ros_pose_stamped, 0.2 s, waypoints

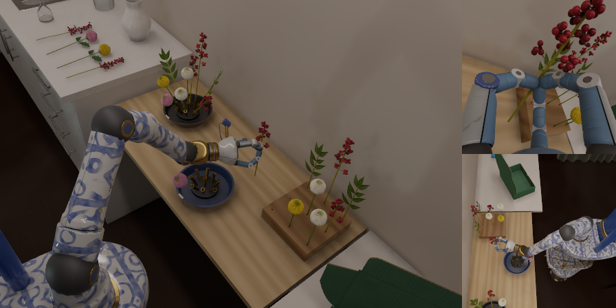R 711 95 1008, 91 -40 -11, -37 -91 21, 2, tips 0 -10 132, 7 5 133, -7 5 133. Base. Camera 39 -532 1911, 46 53 -72, 79 -60 6
pose: {position: {x: 0.7110, y: 0.0952, z: 1.0079}, orientation: {x: 0.742, y: -0.075, z: 0.634, w: 0.204}}
gripper: {position: 0.0015}
thumb: {thumb_x: 0.0000, thumb_y: -0.0096, thumb_z: 0.1323}
index: {index_x: 0.0070, index_y: 0.0048, index_z: 0.1329}
middle: {middle_x: -0.0068, middle_y: 0.0046, middle_z: 0.1328}
base: {forward: 0.0000, left: 0.0000, turn_left: 0.000}

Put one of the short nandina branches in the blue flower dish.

pose: {position: {x: 0.6937, y: 0.1411, z: 1.0094}, orientation: {x: 0.750, y: -0.049, z: 0.623, w: 0.218}}
gripper: {position: 0.0001}
thumb: {thumb_x: 0.0000, thumb_y: -0.0060, thumb_z: 0.1301}
index: {index_x: 0.0030, index_y: 0.0016, index_z: 0.1296}
middle: {middle_x: -0.0027, middle_y: 0.0015, middle_z: 0.1295}
base: {forward: 0.0000, left: 0.0001, turn_left: 0.000}
